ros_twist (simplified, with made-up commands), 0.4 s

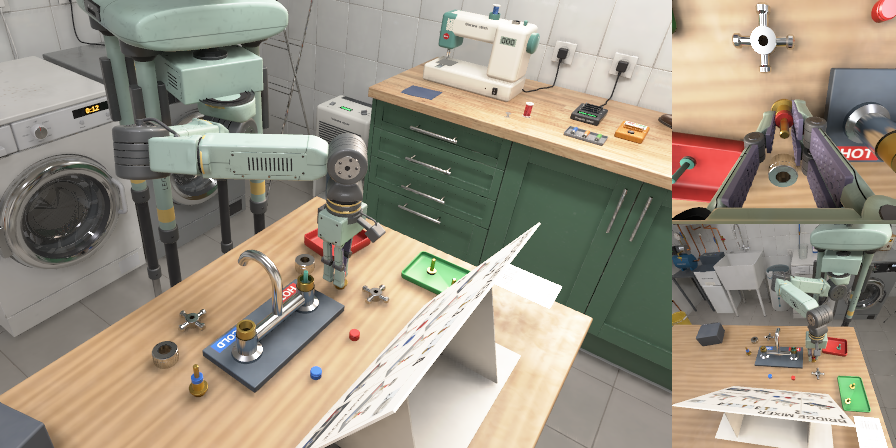R 687 -2 36, 1 -1 -100, 30 -95 1, 17. Base. Camera 1291 -498 681, -65 52 -56, 59 80 6

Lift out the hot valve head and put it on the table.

twist: {linear: {x: 0.000, y: 0.000, z: -0.005}, angular: {x: 0.00, y: 0.00, z: -0.02}}
gripper: {position: 0.029}
cmd_vel: {linear: {x: 0.000, y: 0.000}, angular: {z: 0.000}}
